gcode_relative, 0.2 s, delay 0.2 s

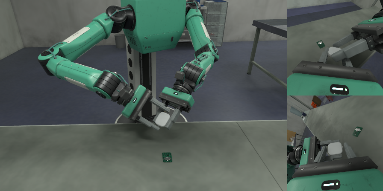R 687 -353 85, 58 63 -52, 28 -75 -60, 60. L 688 -348 67, 27 -77 -58, -94 -34 0, 42. Camera 1183 -674 483, -78 41 -47, 48 88 -3

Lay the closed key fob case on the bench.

T1 G91 G1 X0.6 Y-0.7 Z0.7
T2 G91 G1 X0.0 Y0.0 Z0.0 A0.0 B0.0 C0.0 S31.4
